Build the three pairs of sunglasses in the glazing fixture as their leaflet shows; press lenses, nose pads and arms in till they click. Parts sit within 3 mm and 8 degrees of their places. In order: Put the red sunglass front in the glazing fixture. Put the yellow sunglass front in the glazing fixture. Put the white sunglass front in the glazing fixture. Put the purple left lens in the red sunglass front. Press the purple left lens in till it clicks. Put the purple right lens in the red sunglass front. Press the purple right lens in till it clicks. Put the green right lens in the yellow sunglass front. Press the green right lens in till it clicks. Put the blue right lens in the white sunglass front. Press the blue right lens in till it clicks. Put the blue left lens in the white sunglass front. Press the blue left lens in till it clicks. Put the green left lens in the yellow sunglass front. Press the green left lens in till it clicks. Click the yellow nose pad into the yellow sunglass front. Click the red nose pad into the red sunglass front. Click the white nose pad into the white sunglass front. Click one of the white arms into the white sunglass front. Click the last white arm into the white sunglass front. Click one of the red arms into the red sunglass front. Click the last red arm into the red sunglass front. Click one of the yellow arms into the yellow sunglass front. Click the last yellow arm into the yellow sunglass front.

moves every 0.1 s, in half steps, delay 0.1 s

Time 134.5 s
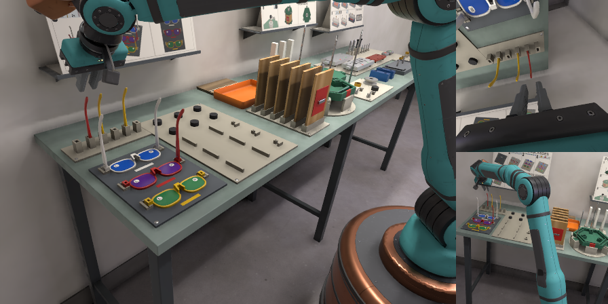C530 R424562418455579542432500427017

R479568521
R487546515
R493526510
R498508504
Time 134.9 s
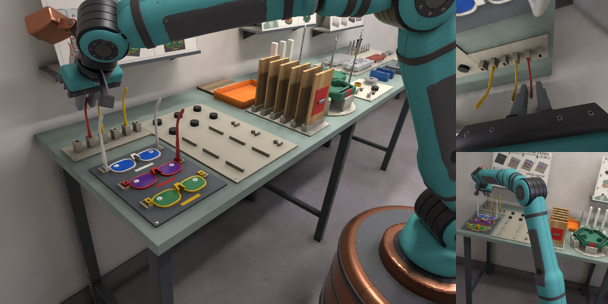C530 R420574421456579543431501428017

hold
hold
R502498502500500500482
hold
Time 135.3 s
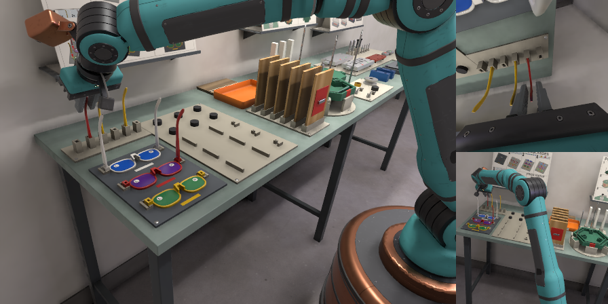C530 R420575421456579543431501428014

hold
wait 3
R502476500
R502454500
R502430500
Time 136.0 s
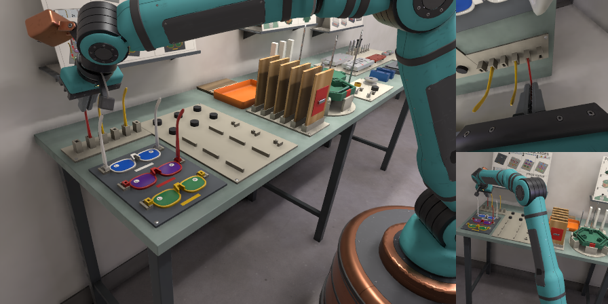C530 R420574421456579543431501428003

R504426500
R514440493
R529462482
R554482461
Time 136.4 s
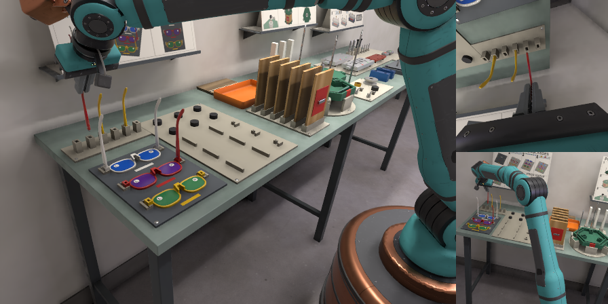C530 R420563421456579543431501428003

R575490444498500500500
R592498429
R597502419
R591510409
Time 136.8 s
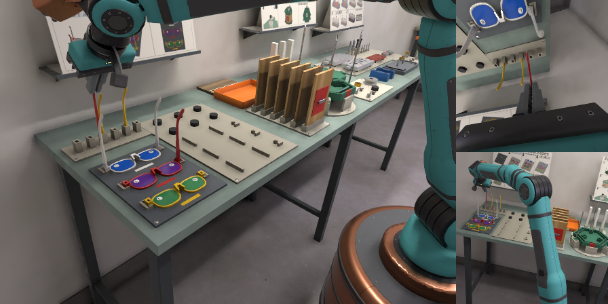C530 R434561410456579543431501428003

R582514401
R568518398498500498500
R554522401
R537518418
